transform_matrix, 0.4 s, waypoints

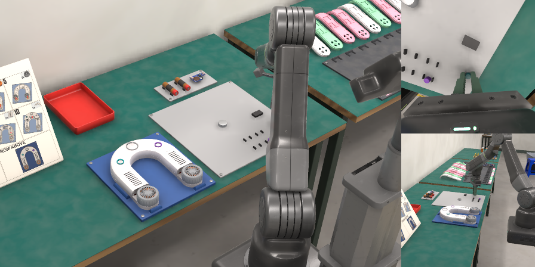R 452 -374 16, 0 0 -100, 50 -86 0, 12. Base. Camera -643 893 1259, 59 -51 -62, -62 -78 6
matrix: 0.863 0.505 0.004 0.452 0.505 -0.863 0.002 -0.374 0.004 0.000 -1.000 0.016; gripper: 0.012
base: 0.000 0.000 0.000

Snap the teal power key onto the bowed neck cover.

matrix: 0.863 0.505 0.004 0.455 0.505 -0.863 0.002 -0.359 0.004 0.000 -1.000 0.048; gripper: 0.008
